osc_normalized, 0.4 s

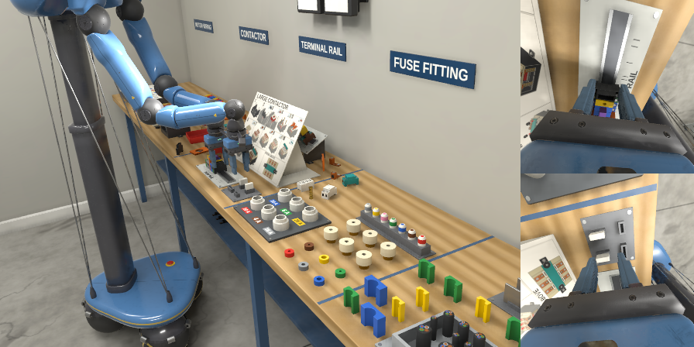R 550 -304 947, -1 0 -100, -88 -47 0, 38. L 449 -132 910, 0 1 -100, -88 -48 0, 42. Base. Camera 772 -1988 1623, -8 92 -38, 100 5 -8

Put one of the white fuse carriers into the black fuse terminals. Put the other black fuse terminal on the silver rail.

[0.041, 0.048, -0.006, -0.016, 0.001, 0.013, 0.20, -0.031, 0.035, 0.226, 0.002, 0.001, -0.083, 0.10, 0.000, 0.000, 0.000]
